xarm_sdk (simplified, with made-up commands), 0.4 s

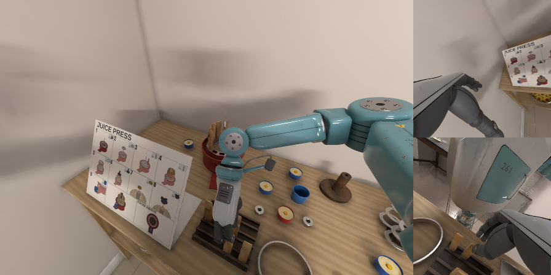R 290 -155 994, -15 -14 -98, -67 75 -1, 18, tips 15 30 125, 21 63 126, 4 64 125. L 430 387 1268, 0 0 -100, -100 0 0, 96, tips 15 12 123, 21 -106 124, 4 -106 125. Base. Head -20 37. Camera 133 -30 1428, 75 -27 -60, -34 -94 0
right.set_servo_cartesian([290.3, -154.6, 993.7, -179.7, -11.8, -138.3])
right.set_gripper_position(162)
right.move_thumb(14.6, 30.2, 124.7)
right.move_index(21.3, 63.4, 125.8)
right.move_middle(3.9, 63.5, 125.4)
left.set_servo_cartesian([429.9, 386.6, 1267.7, -179.8, -0.1, -90.0])
left.set_gripper_position(850)
left.move_thumb(15.2, 12.0, 123.1)
left.move_index(21.2, -105.7, 124.2)
left.move_middle(4.1, -106.2, 125.3)
base.move(0.0, 0.0, 0.0)
head.move(-20.0, 37.2)

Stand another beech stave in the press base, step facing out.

right.set_servo_cartesian([290.5, -154.5, 965.1, -179.6, -11.8, -138.4])
right.set_gripper_position(70)
right.move_thumb(15.6, 37.1, 124.7)
right.move_index(21.3, 56.4, 125.8)
right.move_middle(3.8, 58.5, 125.4)
left.set_servo_cartesian([429.8, 386.6, 1267.9, -179.8, -0.1, -90.0])
base.move(-0.1, -0.1, 0.0)
